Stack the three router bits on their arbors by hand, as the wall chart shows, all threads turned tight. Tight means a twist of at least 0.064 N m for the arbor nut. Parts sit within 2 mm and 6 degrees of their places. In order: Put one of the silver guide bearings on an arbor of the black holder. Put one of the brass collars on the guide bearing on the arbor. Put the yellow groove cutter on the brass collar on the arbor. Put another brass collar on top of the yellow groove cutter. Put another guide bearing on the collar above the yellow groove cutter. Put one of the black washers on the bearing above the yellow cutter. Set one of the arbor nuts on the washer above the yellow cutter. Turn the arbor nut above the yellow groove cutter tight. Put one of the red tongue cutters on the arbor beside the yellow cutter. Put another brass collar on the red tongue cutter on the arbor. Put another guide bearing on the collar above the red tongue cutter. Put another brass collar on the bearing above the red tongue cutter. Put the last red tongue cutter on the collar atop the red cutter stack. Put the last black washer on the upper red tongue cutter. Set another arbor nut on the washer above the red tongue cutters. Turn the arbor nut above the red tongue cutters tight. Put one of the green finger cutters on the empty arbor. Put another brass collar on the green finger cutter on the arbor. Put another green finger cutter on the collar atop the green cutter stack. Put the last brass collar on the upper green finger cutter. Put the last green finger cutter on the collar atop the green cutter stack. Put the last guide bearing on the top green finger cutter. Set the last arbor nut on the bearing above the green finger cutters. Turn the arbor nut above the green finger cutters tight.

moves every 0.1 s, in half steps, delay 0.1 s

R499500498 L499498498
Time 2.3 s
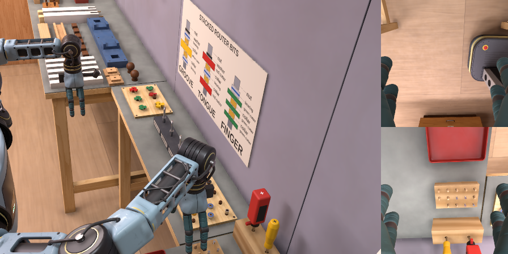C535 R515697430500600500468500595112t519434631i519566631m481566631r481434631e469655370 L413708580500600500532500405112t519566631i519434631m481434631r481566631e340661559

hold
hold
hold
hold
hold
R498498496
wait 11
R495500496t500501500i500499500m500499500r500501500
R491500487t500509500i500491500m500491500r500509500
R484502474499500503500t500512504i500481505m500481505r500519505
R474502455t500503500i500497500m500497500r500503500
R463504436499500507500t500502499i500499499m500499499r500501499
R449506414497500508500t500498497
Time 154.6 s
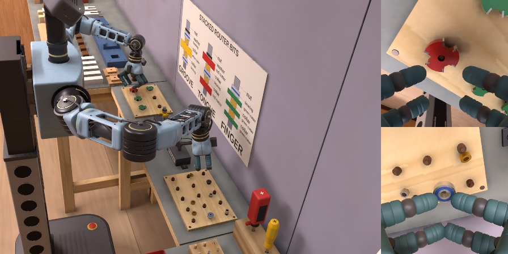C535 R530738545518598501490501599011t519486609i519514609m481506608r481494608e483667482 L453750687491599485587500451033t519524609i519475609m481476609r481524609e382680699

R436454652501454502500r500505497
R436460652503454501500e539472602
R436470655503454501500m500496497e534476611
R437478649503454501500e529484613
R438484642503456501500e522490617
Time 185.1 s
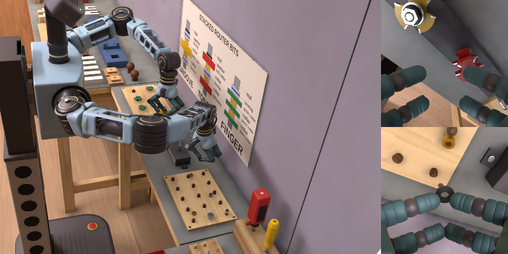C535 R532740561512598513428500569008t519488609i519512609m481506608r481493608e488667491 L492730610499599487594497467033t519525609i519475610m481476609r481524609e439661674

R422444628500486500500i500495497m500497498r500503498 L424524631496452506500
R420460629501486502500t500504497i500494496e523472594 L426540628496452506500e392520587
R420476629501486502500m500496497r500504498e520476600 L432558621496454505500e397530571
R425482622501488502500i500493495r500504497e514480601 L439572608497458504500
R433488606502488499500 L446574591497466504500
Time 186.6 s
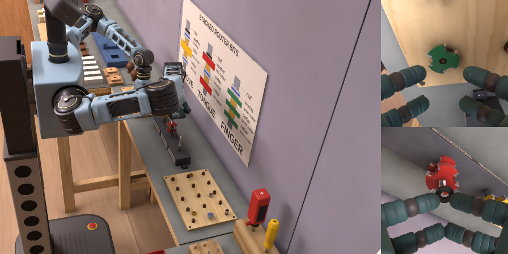C535 R505731604510598514418500557008t519488609i519512609m481507608r481493608e493661522 L470751650503599483598500519033t519525609i519475610m481476609r481524609e406672697

R498498496
R499498494 L500498496
hold
R500500496 L500498496
hold
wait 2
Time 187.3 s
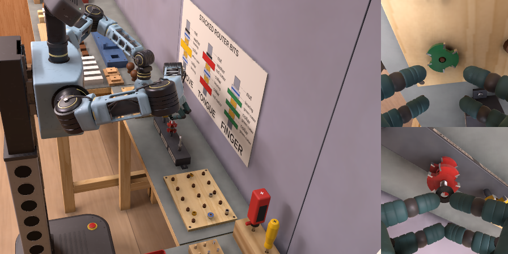C535 R506731604510598514418500557008t519488609i519512609m481507608r481493608e493661521 L470751650503599483598500519033t519525609i519475610m481476609r481524609e407672697

R498504496499500507500
R500508496499500512500
R502514495501510511500
R504516495501520506500
R502514495501526502500e498496505
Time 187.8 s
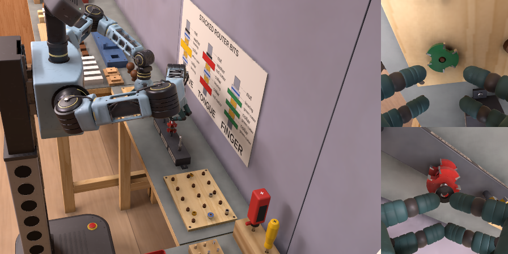C535 R506733604505599514421495561008t519488609i519512609m481507608r481493608e493664521 L470751650503599483598500519033t519525609i519475610m481476609r481524609e407672697

R502510495500526500500e498496505
R500506496500518500500i500495496m500498498r500502498e498496505
R500502496500510500500i500496497m500499499r500501499
hold
hold
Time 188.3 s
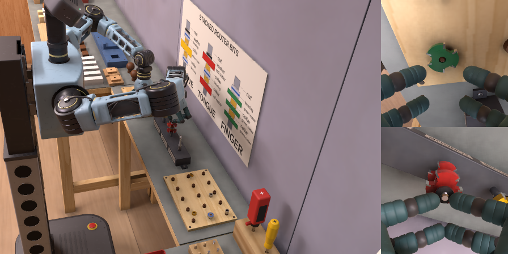C535 R506735603506599513429495570008t519488609i519512609m481507608r481493608e493663522 L470751650503598483598500519033t519525609i519475610m481476609r481524609e407672697

hold
R500502496500516500500
R502506495500532500500
R504510491500554500500
R505510488502568499500m500498499r500502499
R504508487502570499500t500503498i500495496m500497498r500503498e496488506
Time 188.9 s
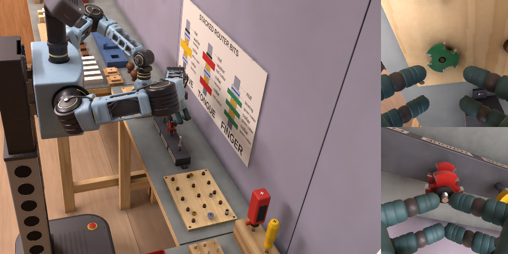C535 R507736602509599511445495583008t519488609i519512609m481507608r481493608e493662522 L470751650503599483598500519033t519525609i519475610m481476609r481524609e407672697

R503504487500562500500i500494496
R500502491500542500500t500504497i500494495m500496497r500504497
Ri500493495
R498500496t500504498r500503498
Rt500502499i500495497m500499499r500501499
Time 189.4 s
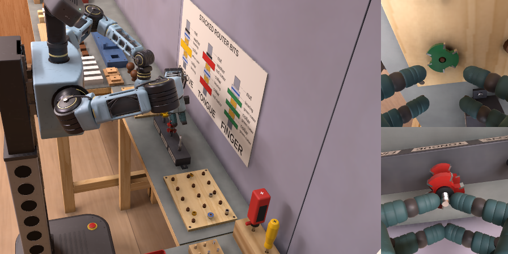C535 R508737601513599508476495597008t519488609i519513609m481506608r481494607e492660523 L470751650503599483598500519033t519525609i519475610m481476609r481524609e407672697

Ri500496497r500501500
hold
Rt500501500i500498499m500499500r500501500
R499498498t500500501i500499500r500500499
R499496498t500498500i500502500m500502500r500498500
R499494498t500495500i500505500m500504500r500496500
R499488498m500507500r500493500
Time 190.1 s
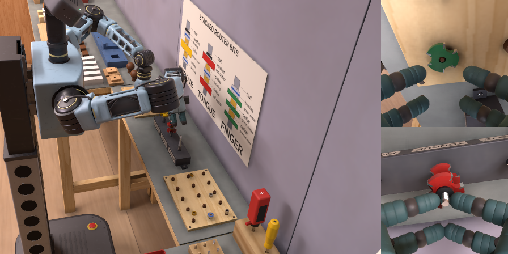C535 R508737601512599508476495597009t519487609i519513609m481507608r481492608e492660523 L470751650503599483598500519033t519525609i519475610m481476609r481524609e407672697

R499474498t500497500i500502500m500507500r500493500
R501462493500498500500r500495501
R505456484500494500500m500504501r500497501
R512462467500488500500
R524480445498480501500e499496449
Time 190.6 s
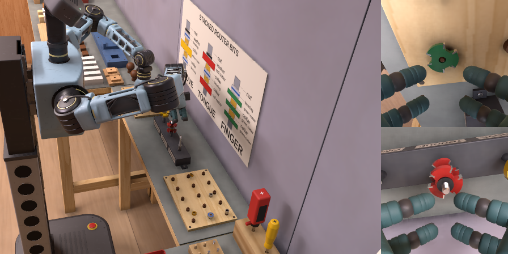C535 R508731600512599508474495597016t519484609i519516609m481515609r481485609e492658520 L470751650503598483598500519033t519525609i519475610m481476609r481524609e407672697

R536496421498470501500r500499500e497506429
R548508397496460502500e495514412
R555514380496452502500e491524399
R558518369496448502500e485532397
R561528365496446500500e479534403
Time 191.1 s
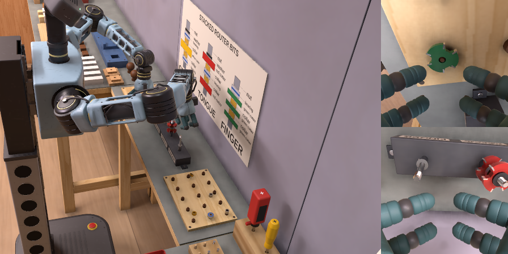C535 R518731581509599510450496587016t519484609i519516609m481516609r481484609e490661501 L470751650503598483598500519033t519525609i519475610m481476609r481524609e407672697

R560538363496446500500e476534414
R559546366495446498500
R557552367495446498500
R556552368495448498500
R554552369495448498500
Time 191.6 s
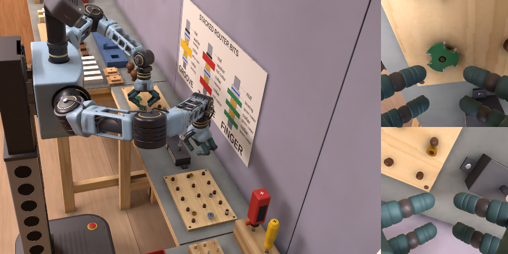C535 R531739552505599510420498560016t519484609i519516609m481516609r481484609e484669483 L470751650503598483598500519033t519525609i519475610m481476609r481524609e406672697

R550546380495452498500e483528466
R543540395495458498500e485518476
R532536418496468497500
R523536443496478497500
R512528467497488499500
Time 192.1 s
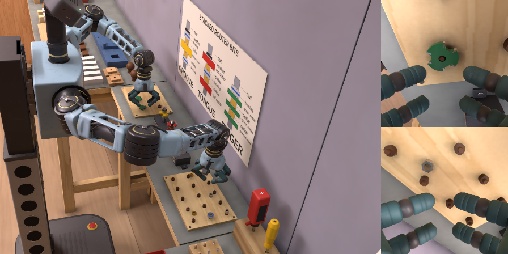C535 R540749529503600509405499533016t519484609i519516609m481516609r481484609e481674477 L470751650503599483598500519033t519525609i519475610m481476609r481524609e407672697

R505516484499494498500
hold
hold
hold
hold
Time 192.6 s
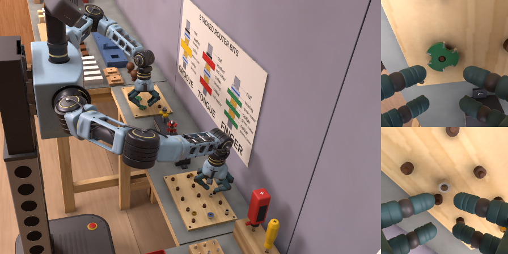C535 R542752526503600509404500529016t519484609i519516609m481516609r481484609e481675477 L470751650503599483598500519033t519525609i519475610m481476609r481524609e407672697

R498500501
R498506501
R500518500
R500526500500502500500
R500526500
R498518501
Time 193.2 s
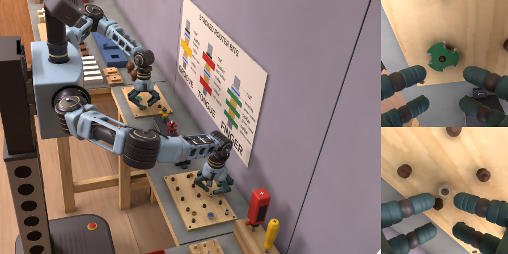C535 R542756526503600509404500529016t519484609i519516609m481516609r481484609e482677478 L470751650503599483598500519033t519525609i519475610m481476609r481524609e407672697

R497510499
hold
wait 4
R496498502
hold
R496496502
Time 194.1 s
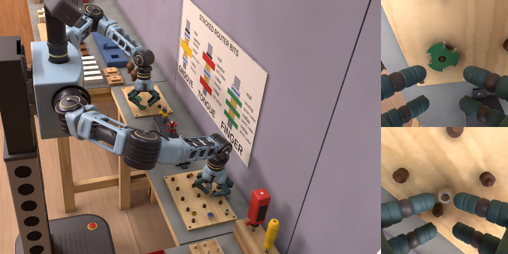C535 R542757526503600509405500530016t519484609i519516609m481516609r481484609e482677478 L470751650503599483598500519033t519525609i519475610m481476609r481524609e407672697

hold
R498498501
hold
hold
Rt500505500i500495500m500495500r500505500
hold
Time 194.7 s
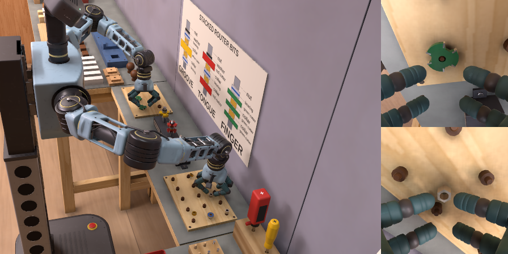C535 R542757526503600509405500530015t519484609i519515609m481515609r481485609e482677478 L470751650503599483598500519033t519525609i519475610m481476609r481524609e407672697

Rt500505500i500495500m500495500r500505500
Rt500505500i500495500m500495500r500505500
Rt500505500i500495500m500495500r500505500
Rt500501500i500499500m500495500r500505500
Rt500499500i500501500m500495500r500505500
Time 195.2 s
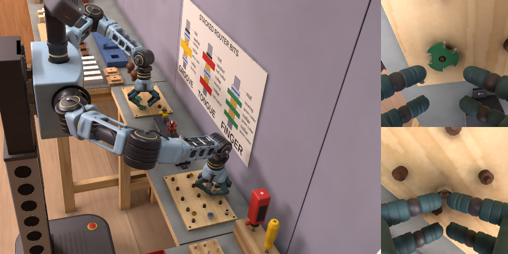C535 R542757526503600509405500530003t519491610i519510610m481508609r481492609e482677478 L470751650503599483598500519033t519525609i519475610m481476609r481524609e407672697

Rt500502498i500497498m500499498r500501499
Rt500504498i500495497m500497497r500503497
hold
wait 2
R497492499
R496480502
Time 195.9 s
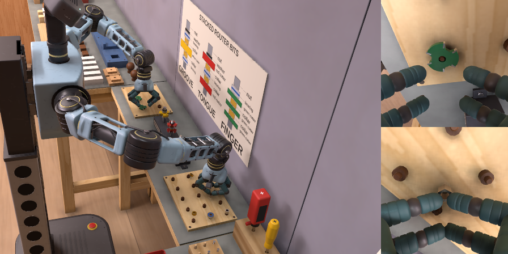C535 R542757526503600508404500530003t519491609i519510610m481506608r481494608e482677478 L470751650503599483598500519033t519525609i519475610m481476609r481524609e407672697

R495462507500496500500
R487448518500490500500
R474444545500480500500e505476509
R459448573500468500500
R443450599498454501500
